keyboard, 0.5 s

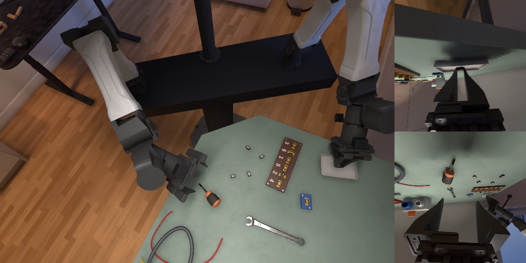R -96 623 131, 69 68 -26, 48 -16 86, 75. L 330 717 179, -10 66 -75, 99 0 -14, 15. Camera 738, -14 90 40, 99 16 0

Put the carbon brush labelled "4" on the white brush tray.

L> d2 f4 s2 k1 z40
